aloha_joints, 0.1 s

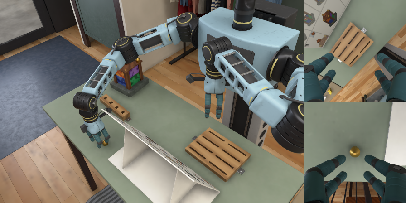R joints 71 41 -79 69 -103 84 115, 568 -283 48, 0 0 -100, -4 100 0, 34, tips 19 -25 130, 19 25 131, -19 25 131, -19 -25 131. L joints 98 29 -75 135 -71 98 -33, 252 52 251, 0 0 -100, -78 -63 0, 79, tips 19 48 131, 19 -48 131, -19 -48 131, -19 48 131. Torso joints 730. Base. Camera 802 453 895, -44 -60 -67, -75 65 -10
[1.713, 0.506, -1.311, 2.363, -1.245, 1.710, -0.570, 0.71, 0.019, 0.048, 0.131, 0.019, -0.048, 0.131, -0.019, -0.048, 0.131, -0.019, 0.048, 0.131, 1.237, 0.715, -1.371, 1.199, -1.796, 1.458, 2.004, 0.30, 0.019, -0.025, 0.130, 0.019, 0.025, 0.131, -0.019, 0.025, 0.131, -0.019, -0.025, 0.131, 0.730, 0.000, 0.000, 0.000]

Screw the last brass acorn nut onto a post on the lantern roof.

[1.712, 0.506, -1.311, 2.363, -1.246, 1.710, -0.570, 0.71, 0.019, 0.048, 0.131, 0.019, -0.048, 0.131, -0.019, -0.049, 0.131, -0.019, 0.049, 0.131, 1.201, 0.700, -1.381, 1.169, -1.810, 1.411, 1.993, 0.30, 0.019, -0.025, 0.130, 0.019, 0.025, 0.131, -0.019, 0.025, 0.131, -0.019, -0.025, 0.131, 0.730, 0.000, 0.000, 0.000]
